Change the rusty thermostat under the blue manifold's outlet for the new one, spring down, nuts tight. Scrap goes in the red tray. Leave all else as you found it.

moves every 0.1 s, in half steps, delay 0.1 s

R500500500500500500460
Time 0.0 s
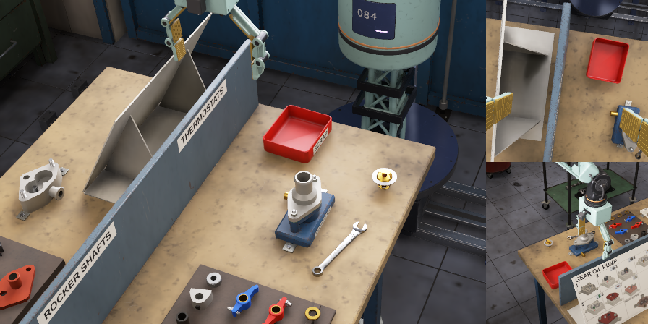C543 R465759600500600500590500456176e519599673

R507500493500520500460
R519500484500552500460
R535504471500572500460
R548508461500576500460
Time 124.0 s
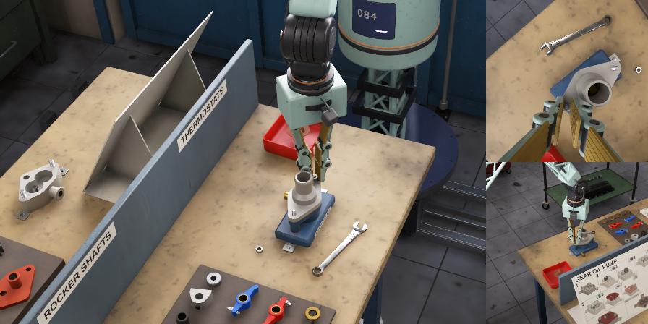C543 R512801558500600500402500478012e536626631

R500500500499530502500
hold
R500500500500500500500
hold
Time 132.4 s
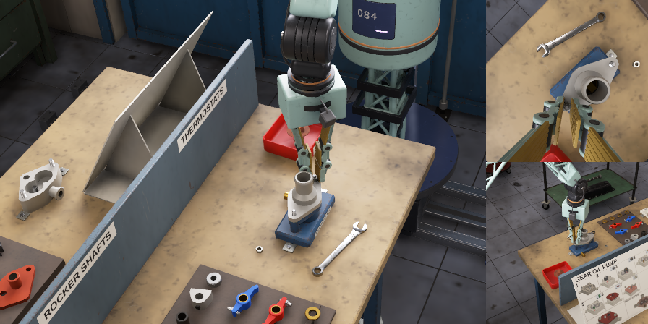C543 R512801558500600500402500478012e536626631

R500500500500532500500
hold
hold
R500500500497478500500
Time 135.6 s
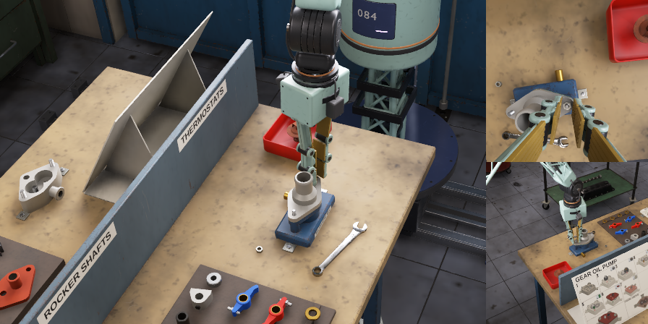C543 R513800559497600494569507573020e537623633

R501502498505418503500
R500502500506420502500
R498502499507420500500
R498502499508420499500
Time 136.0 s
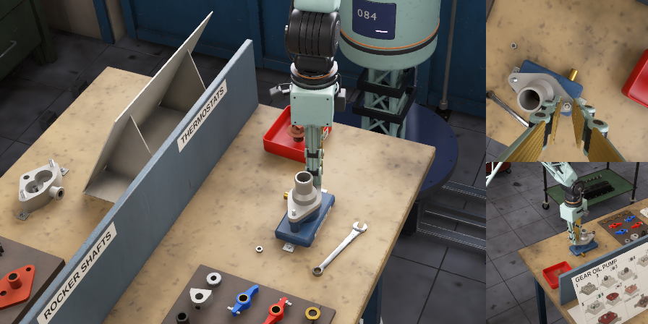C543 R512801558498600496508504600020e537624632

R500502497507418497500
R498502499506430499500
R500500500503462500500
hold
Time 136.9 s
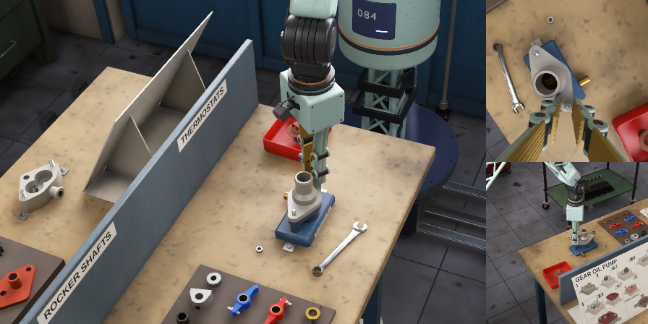C543 R512801558500600500456500590020e536626631

hold
hold
hold
R500500500500512500500
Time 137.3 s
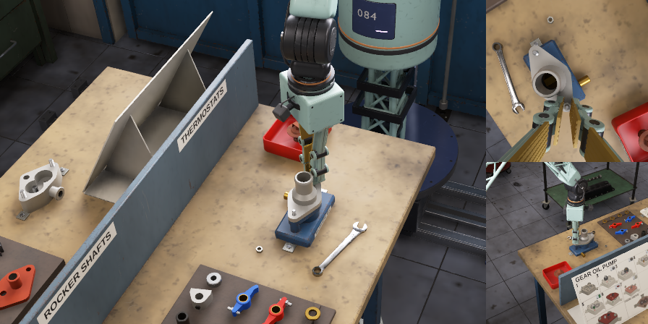C543 R512801558500600500456500590012e536626630

R500500500500544500500
R500500500500570500500
R500500500498582499500
R500500500498584499500
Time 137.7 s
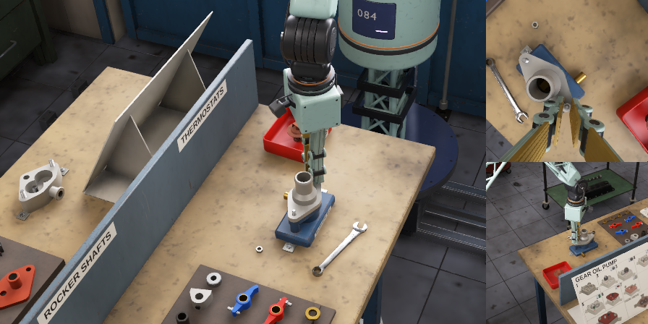C543 R512801558500600500482499598012e536626630

R500500500500586500500
R500500500502586501500
R500500500500586500500
R500500500498588499500
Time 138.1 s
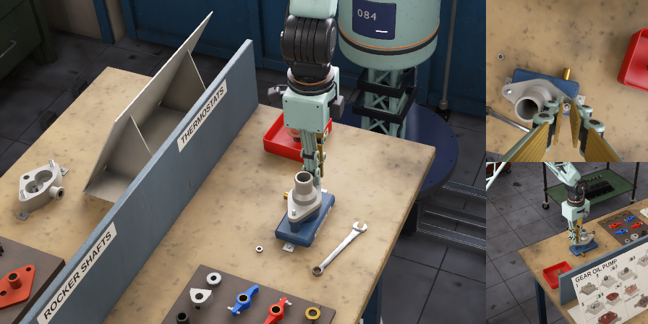C543 R512801558499600501542500591012e536626630

R500500500498588499500
R500500500502586501500
R500500500502586501500
R500500500498586499500
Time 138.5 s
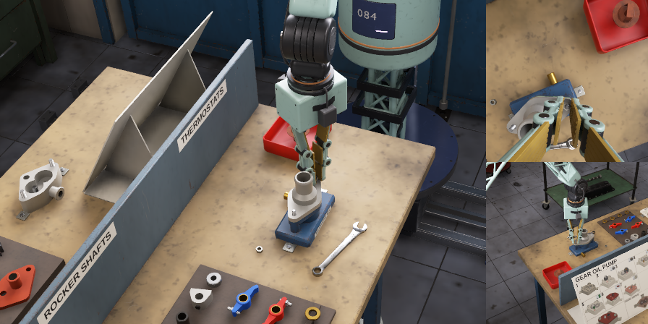C543 R512801558500600500587500549012e536626631

R500500500498586499500
R500500500500586500500
R498500499503586500500
R500500500500586500500
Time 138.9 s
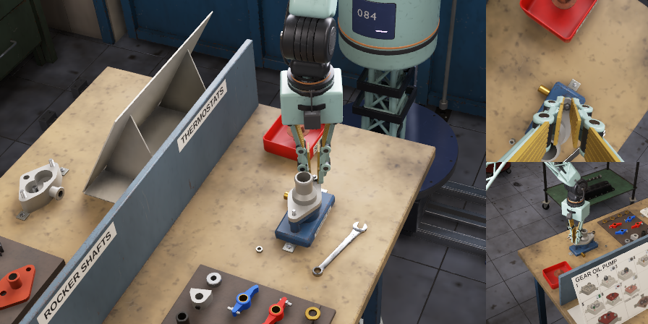C543 R512801558500600500600500496012e536626631

R500500500498586499500
R500500500497586500500
R500500500500588500500
R500500500500588500500
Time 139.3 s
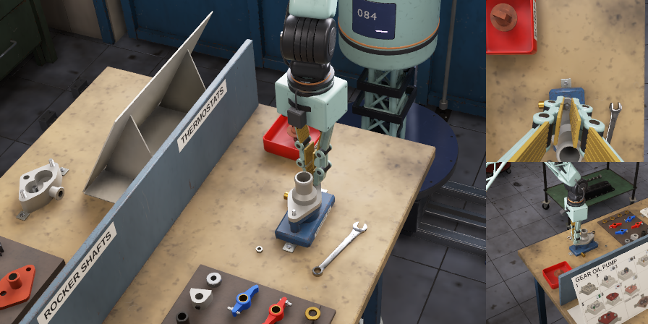C543 R512801558500600500579500439012e536626631

R500500500500586500500
R500500500498586499500
R500500500500586500500
R500500500500586500500
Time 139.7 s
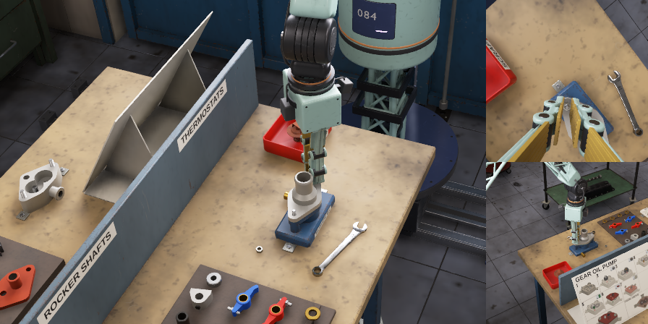C543 R512801558500600500521500402012e536626631

R500500500500586500500
R500500500498586499500
R500500500498586499500
R500500500500586500500
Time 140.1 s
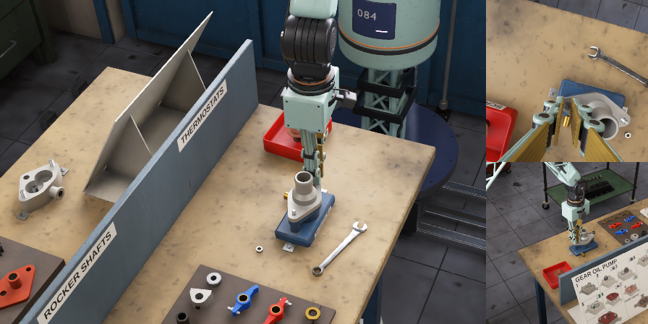C543 R512801558500600500460500408012e536626631

R500500500500586500500
R500500500500586500500
R500500500500586500500
R500500500500586500500
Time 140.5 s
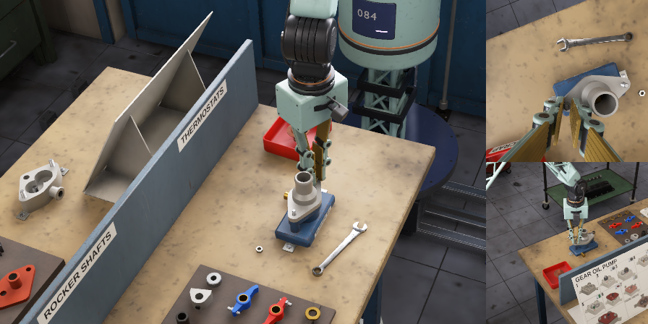C543 R512801558500600500414500449012e536626631

R500500500500586500510
R500500500498564499508
R500500500498532499500
hold
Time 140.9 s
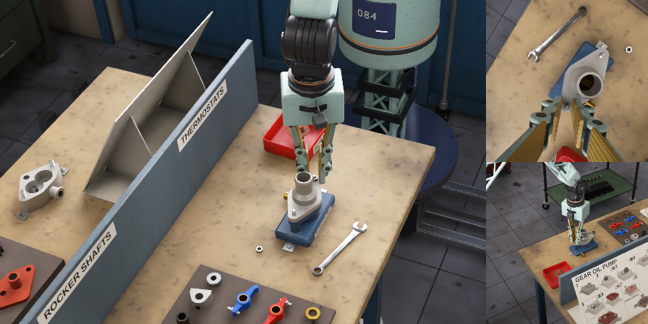C543 R512801558500600500400500504022e536626630

hold
R500500500499478502500
R500498500498446503500
R502498501495422504500
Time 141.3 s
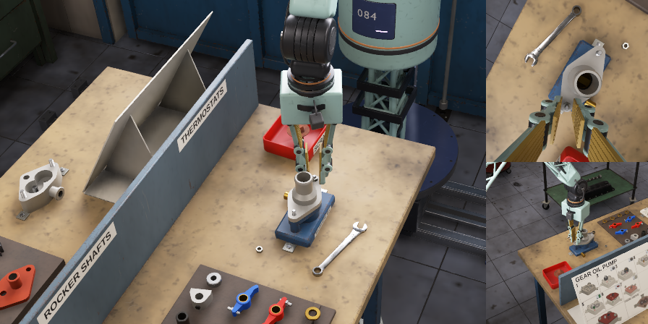C543 R512801558500600499400500503020e536626631

R502498501497416505500
R500498503495416507500
R500498500495416507500
R499498502498418506500
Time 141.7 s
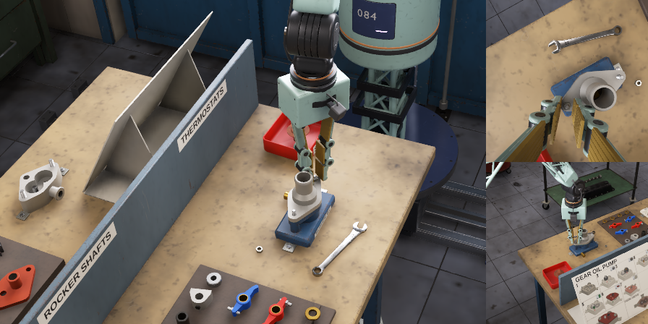C543 R513801558498600495415496448020e537624632

R500500500501418506500
R500500500504416505500
R500500500504416505500
R500500500504416505500
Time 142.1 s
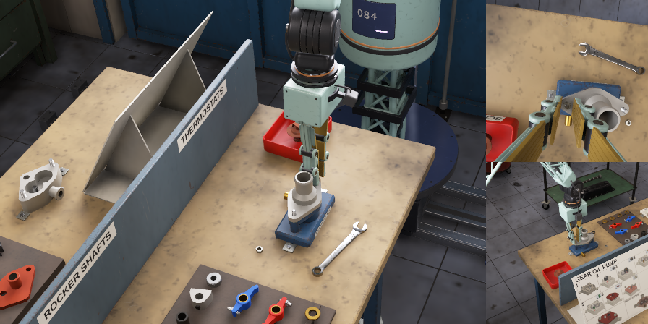C543 R512801559497600494460493409020e537623633

R500500500503414507500
R500500500503412507500
R500500500504414505500
R500500500504414505500
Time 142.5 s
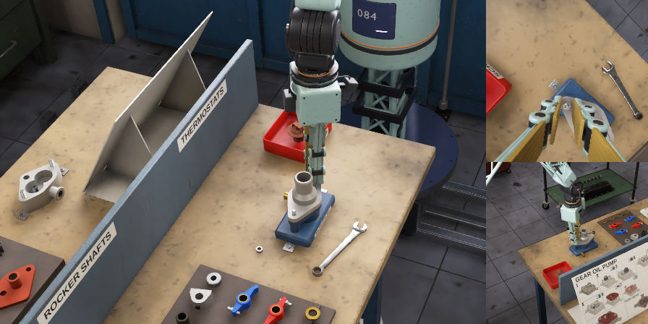C543 R512801559497600494521494402020e537623633

R500500500502414504500
R502500501502416504500
R500500500504416505500
R500500500503414507500
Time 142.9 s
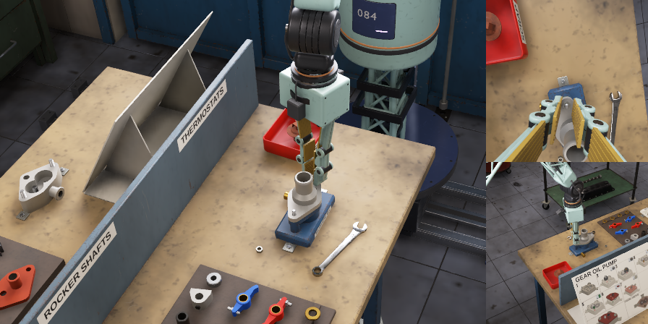C543 R512801559497600494573498432020e537623633

R500500500503414507500
R500500500504414505500
R500500500504414505500
R500502500502414504500
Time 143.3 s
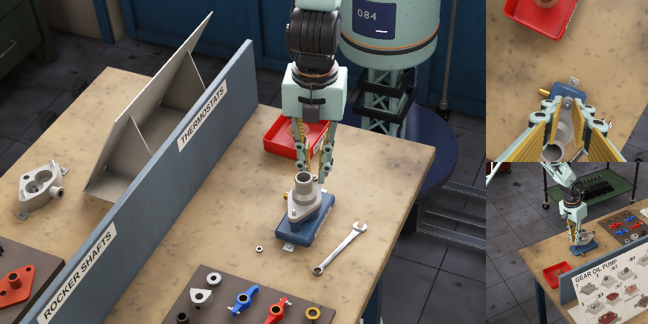C543 R513801559497600494599502488020e537623633

R500500500501414506500
R500500500503414507500
R500500500504414505500
R500500500504414505500
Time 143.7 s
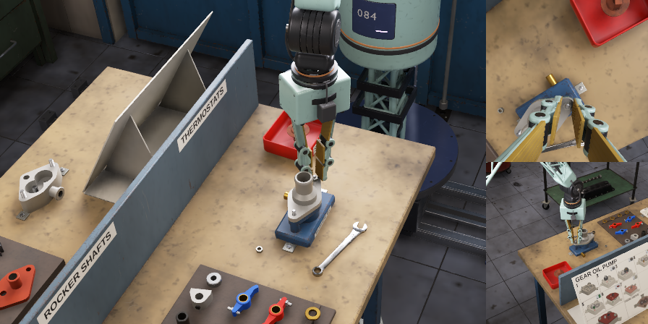C543 R512801559497600494591506541020e537623633

R498500499502414504500
R500500500502414504500
R498500499505416503500
R500502500506420502500
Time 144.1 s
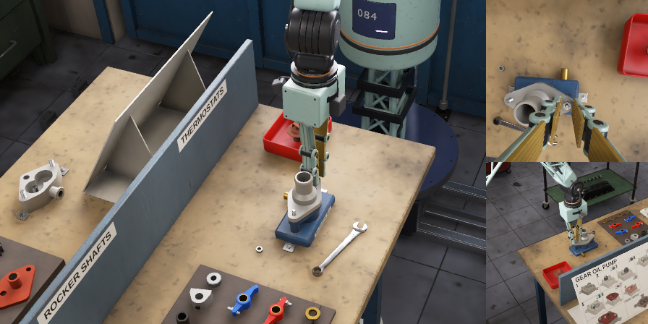C543 R512801558497600494543507590020e537623633

R500502500507420500500
R500502500507420500500
R500500497506420499500
R500502497506432499487
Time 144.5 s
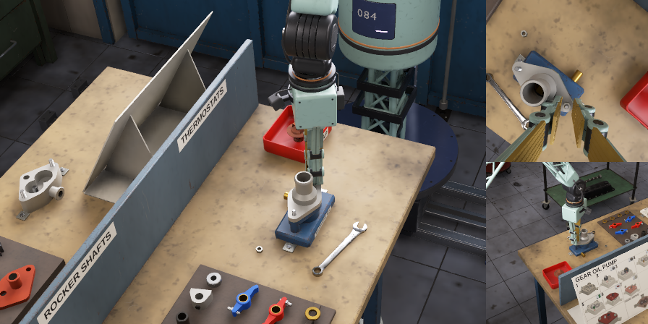C543 R512801558499600498486502599020e536625632

R498502499503462500500
hold
hold
hold
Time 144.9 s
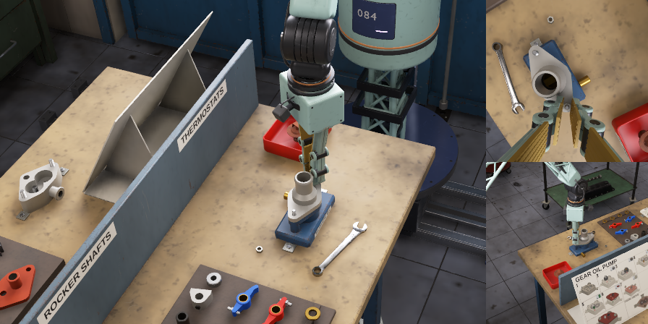C543 R512801558500600500456500590013e536627630

hold
R500498500500512500500
R500498500500544500500
R500498500500572500500
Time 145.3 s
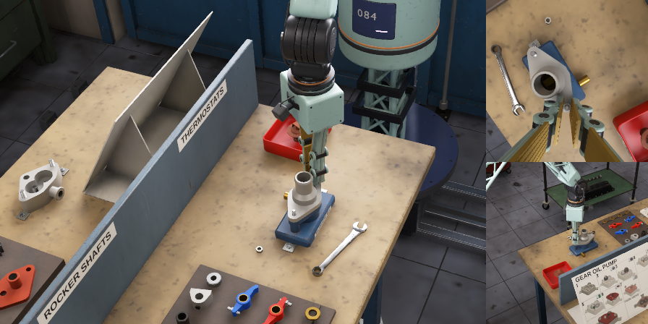C543 R512801558500600500462500592012e536626631

R500498500500584500500
R500498500500584500500
R500498500500584500500
R500498500500584500500
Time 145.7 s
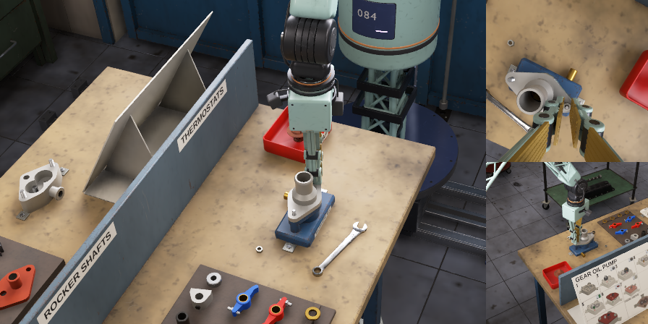C543 R512801558500600500521500598012e536627630

R500498500500584500500
R500498500498586499500
R500498500498584499500
R500500500500584500500
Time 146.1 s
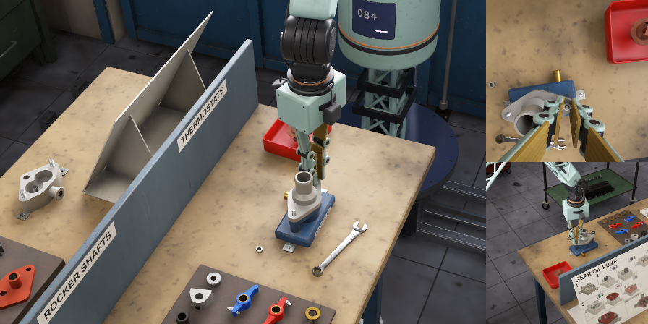C543 R512801558500600500573500568012e536627630

R500500500502584501500
R500500500500584500500
R500500500498584499500
R500500500498586499500
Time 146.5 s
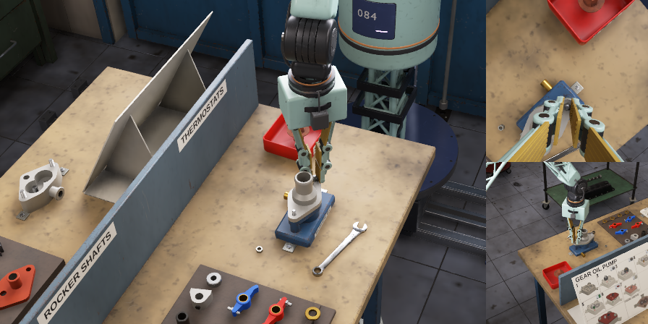C543 R512801558500600500599500514012e536627630

R498500499501586498500
R498500499500584500500
R500500500500584500500
R500500500500584500500
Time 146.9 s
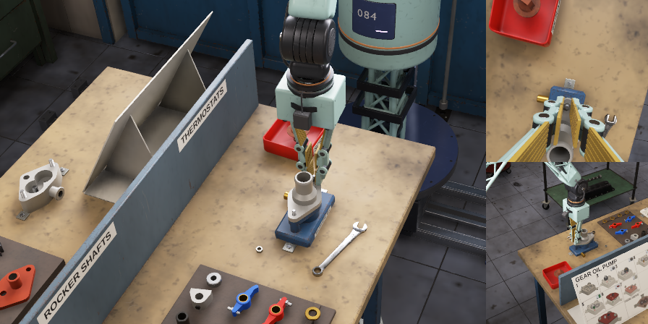C543 R512802558500600500589500455012e536627630

R498500499500586500500
R498500499500586500500
R500500500500584500500
R500500500500584500500
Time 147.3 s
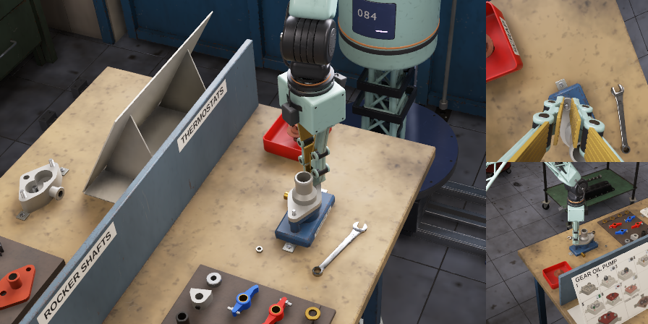C543 R512802558500600500553500415012e536627630

R500500500500584500500
R498500499500586500500
R498500499500586500500
R500500500500584500500
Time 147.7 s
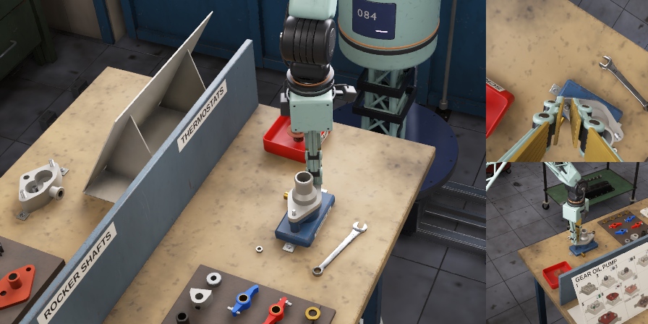C543 R512802558500600500495500400012e536627630

R500500500499584502500
R500500500499584502500
R500500500500572500500
R498498499501540498500
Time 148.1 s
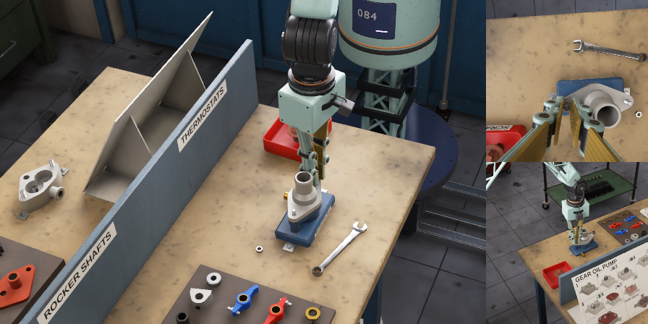C543 R512802558499600500433499426012e536627630

hold
hold
R500500500499500502510
R500500500499500502508
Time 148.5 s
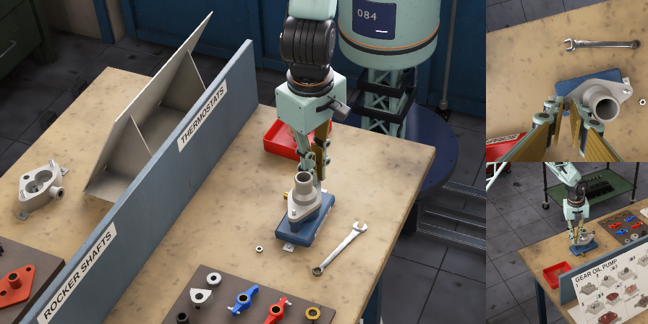C543 R512802558500600501425501433012e536627630

hold
hold
R500498500
R500486500
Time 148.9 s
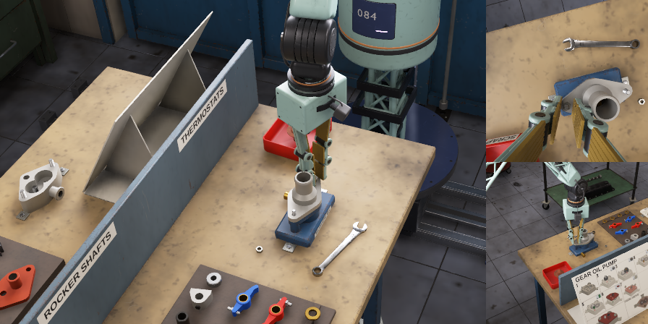C543 R512802558500600500425500433020e536627630

R500468500
R497440498500490500500
R491414491500476500500
R483414483501456498500
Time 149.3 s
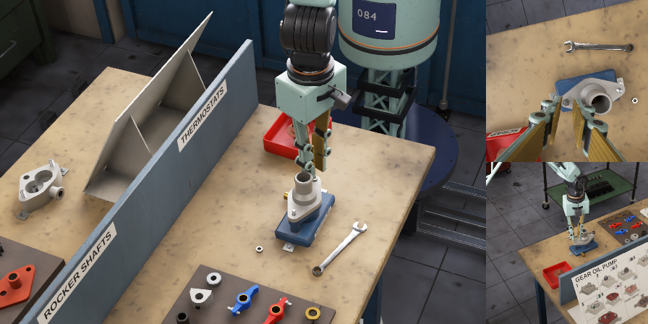C543 R512793558500600500429499430020e537623633

R474432474501438498519
R460464459501428498500
R450484449500428500500
R438516436500428500500
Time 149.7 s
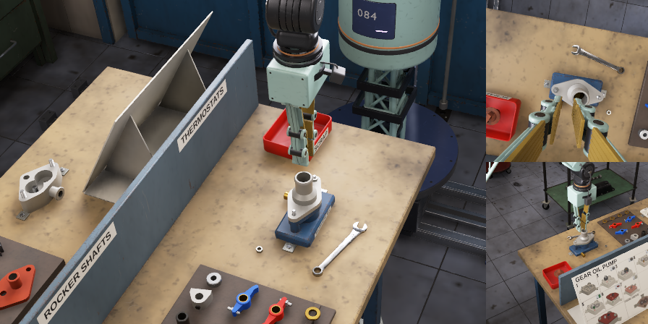C543 R506780551500600500465500406026e536619638

R429544427500426500500
R424568424499426502500
R426582428499428502500
R436592435496426502500
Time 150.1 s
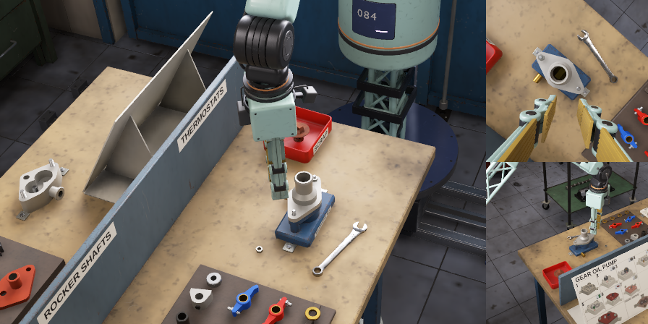C543 R492789537501600502517501401039e527634627

R443596442496426502500
R461580462495428504500
R476556478493430503500
R491532491493450503500
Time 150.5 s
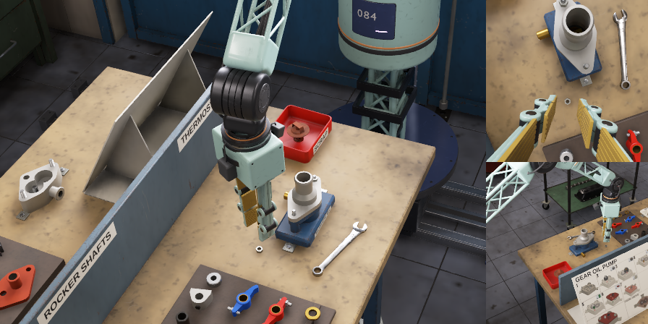C543 R482806527501600502564501423039e519654616

R498512496496478502500
hold
hold
R500512500499500502487
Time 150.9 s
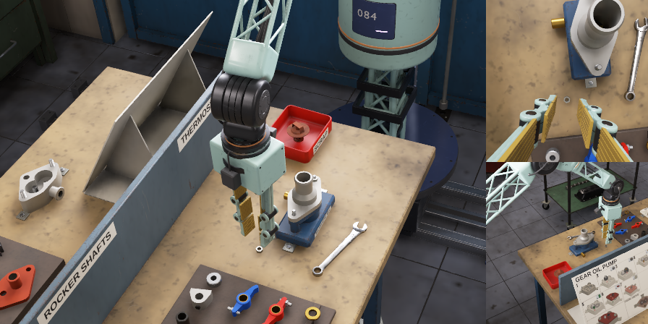C543 R481808526501600501575500434039e518657615

R500526500
R500544500
R500552500
R500544500
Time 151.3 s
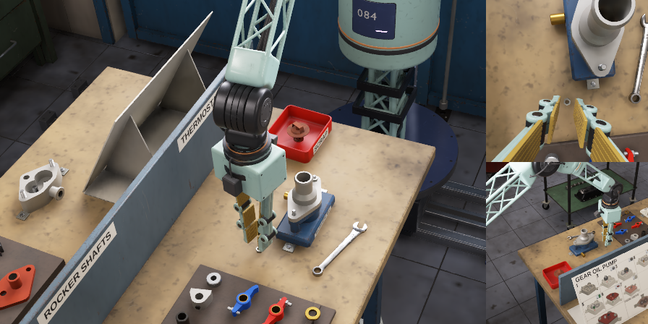C543 R481813526500600500575500434027e518659614

R500528500
R500512500
hold
hold
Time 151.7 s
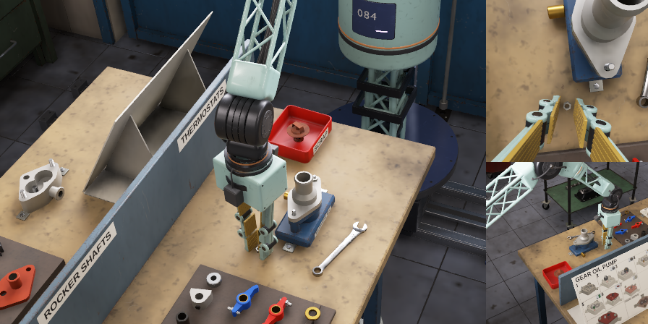C543 R481819526500600500575500434026e517663612

R500500500500500500481
hold
hold
hold
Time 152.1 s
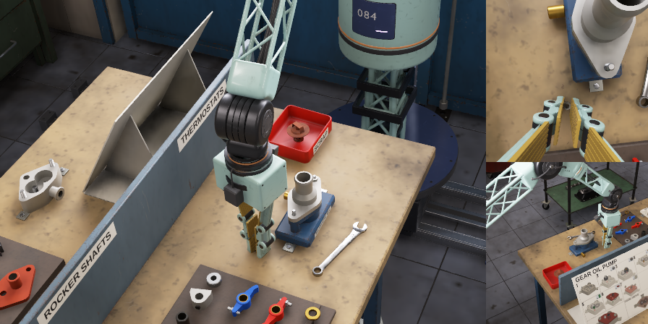C543 R481819526500600500575500434012e517663612

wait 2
R500488500
R500474500500496500500
R502464501500474500500
R504466501500446500500
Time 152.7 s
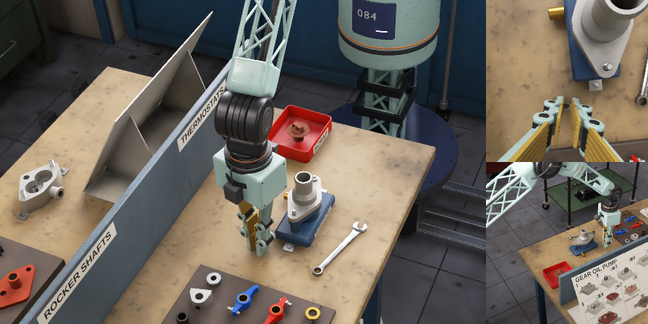C543 R481817526500600500576500435012e518661613

R506466502500428500500
R508464503501422498500
R509466504503420500500
R512468504503418500500
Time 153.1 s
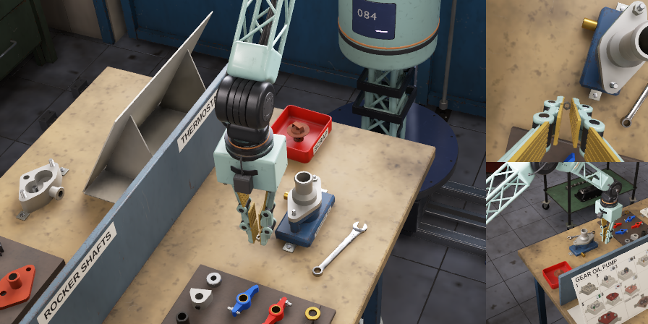C543 R482810527500600499597500476012e519656615

R514466505500416500500
R515468506500418500500
R519472508501418498500
R521474508503418500500
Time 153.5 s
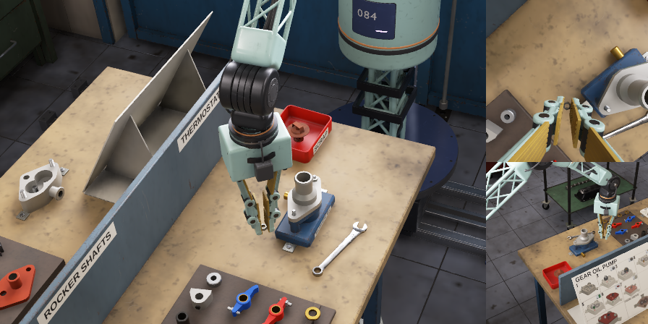C543 R485803528500600500594500535012e521651617

R521474508500418500500
R525476510500418500500
R526478511501418498500
R527478510501418498500
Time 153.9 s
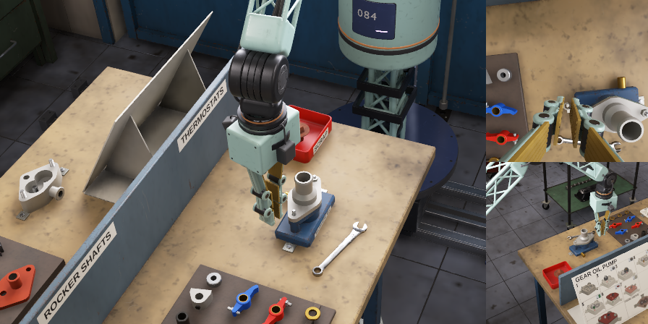C543 R490798530500600500559500581012e524645620

R529486511503418500500
R531490512500418500500
R531492512500422500500
R530498514501430498500
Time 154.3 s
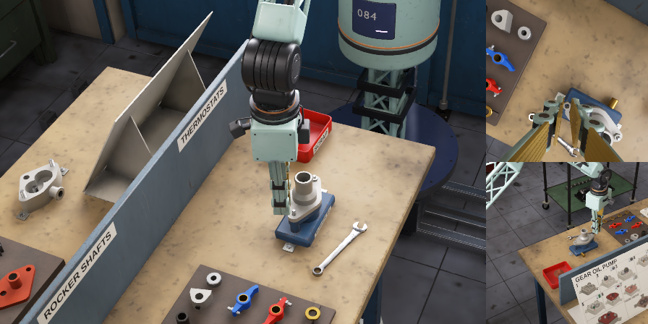C543 R496794532500600500503500600012e528640622

R523514509501456498500
R514526505
R506528502500498500500
R502520501
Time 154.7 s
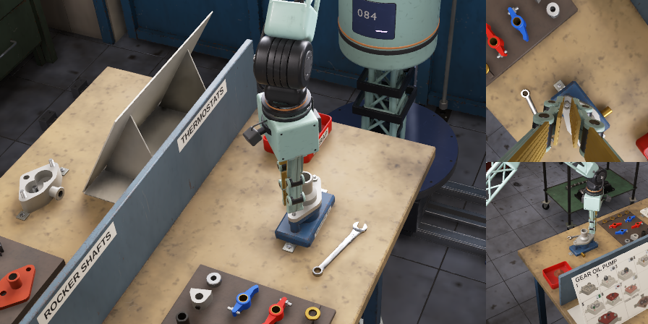C543 R500796534500600500470500595012e531639622

R500514500
R500512500
hold
R500502500
